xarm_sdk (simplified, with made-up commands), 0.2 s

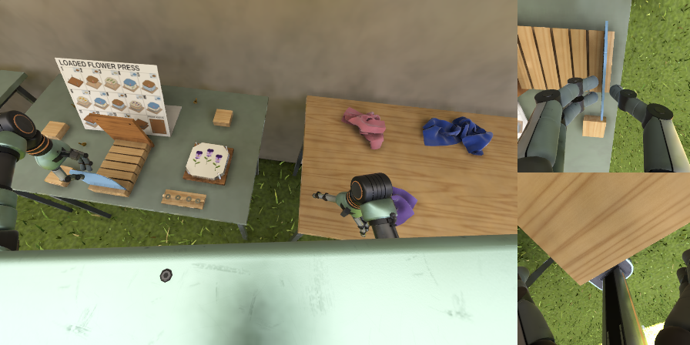R 300 -283 95, 0 -1 -100, -67 -74 1, 126, tips 0 -98 130, 12 96 133, -12 96 132. L 453 589 171, 0 0 -100, -98 19 0, 14, tips 0 16 146, 12 -15 146, -12 -15 147. Base. Camera 115 0 803, 45 -2 -89, -3 -100 0
right.set_servo_cartesian([300.4, -283.4, 95.1, 179.6, -0.2, -41.9])
right.set_gripper_position(850)
right.move_thumb(0.0, -97.5, 129.7)
right.move_index(11.5, 96.0, 132.5)
right.move_middle(-11.5, 96.1, 132.4)
left.set_servo_cartesian([453.1, 588.5, 171.1, -180.0, -0.3, -100.9])
left.set_gripper_position(94)
left.move_thumb(0.0, 16.3, 145.7)
left.move_index(11.5, -14.9, 146.4)
left.move_middle(-11.5, -14.8, 146.7)
base.move(0.0, 0.0, 0.0)

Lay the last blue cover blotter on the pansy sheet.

right.set_servo_cartesian([300.1, -283.4, 95.3, 179.7, -0.2, -41.9])
right.move_index(11.5, 97.1, 131.7)
right.move_middle(-11.5, 97.2, 131.7)
left.set_servo_cartesian([452.6, 589.0, 163.2, -179.9, -0.1, -100.9])
left.set_gripper_position(93)
left.move_thumb(0.0, 16.2, 145.8)
left.move_index(11.5, -14.5, 147.1)
left.move_middle(-11.5, -15.2, 147.0)
